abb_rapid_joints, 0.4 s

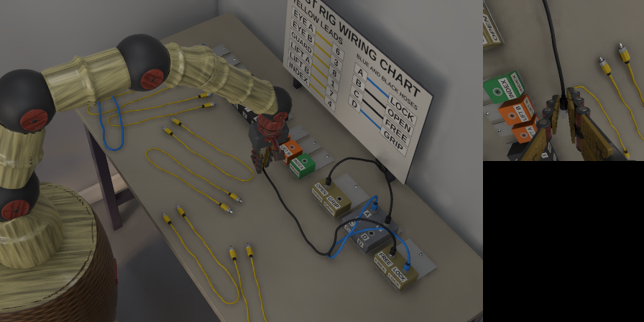R joints -20 23 58 55 14 44 -91, 616 260 72, -5 16 -99, -98 -18 2, 13. Torso joints 310. Base. Camera 354 -866 1502, 11 62 -78, 99 -17 1
MoveAbsJ [-19.6,23.1,58.4,54.7,14.0,44.1,-90.8], vmax, fine, tool0;
g_MoveTo 12.7;
Set_torso [310.3];
Set_base [0.0,0.0,0.0];

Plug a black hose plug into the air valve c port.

MoveAbsJ [-15.5,20.9,55.8,56.8,24.1,51.0,-77.7], vmax, fine, tool0;
g_MoveTo 0.0;
Set_base [0.1,0.0,0.0];
